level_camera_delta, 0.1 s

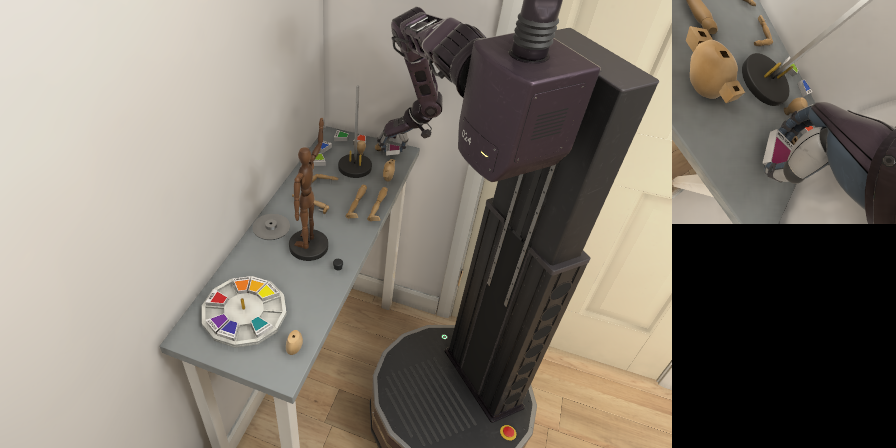R 182 1010 1405, 2 99 16, -99 0 11, 38, tips 13 14 104, 20 64 105, 5 65 105, -8 34 54, -18 33 49. Base. Camera 1042, 0 69 72, 100 0 0

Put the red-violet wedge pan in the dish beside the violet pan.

R494465480494491498484t501517497i499492498m500492498r500500499l500500499
